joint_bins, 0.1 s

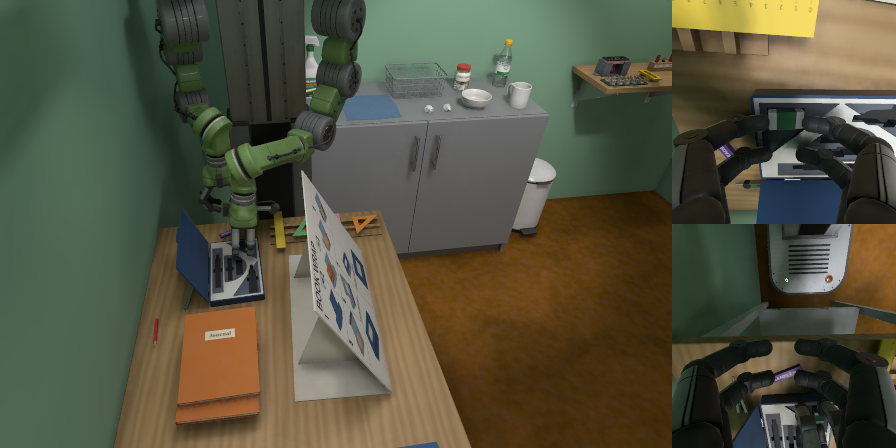R joints -15 -52 50 112 125 142 50, 272 -147 909, 0 0 -100, 0 100 0, 20, tips 18 -18 130, 18 18 131, -18 18 131, -18 -18 131. L joints -40 -3 39 70 141 125 -1, 410 -107 880, 2 -12 -99, 100 3 2, 30, tips 18 24 131, 18 -22 131, -18 -20 130, -18 21 130. Torso joints 776. Base. Camera 1358 -29 1703, -77 14 -63, 16 99 2

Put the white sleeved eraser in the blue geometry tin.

128 128 128 128 128 128 128 41 128 128 128 128 128 128 128 128 128 128 128 128 128 128 128 128 128 128 128 63 128 130 129 128 126 128 128 128 128 128 128 128 128 128 128 128
